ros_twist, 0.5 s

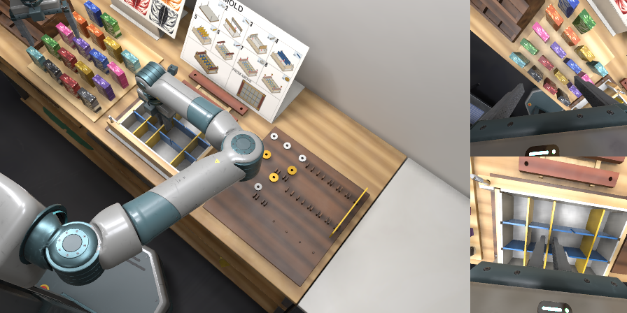R 559 -99 76, 0 0 -100, -21 -98 0, 18. L 599 307 222, -1 0 -100, 64 -76 0, 128. Camera 45 -619 1379, 36 19 -91, 47 -88 0

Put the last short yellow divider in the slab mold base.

right_twist: {linear: {x: 0.006, y: -0.192, z: 0.056}, angular: {x: 0.00, y: 0.00, z: 0.00}}
right_gripper: {position: 0.021}
left_twist: {linear: {x: 0.000, y: 0.000, z: 0.000}, angular: {x: 0.00, y: 0.00, z: 0.00}}
left_gripper: {position: 0.128}
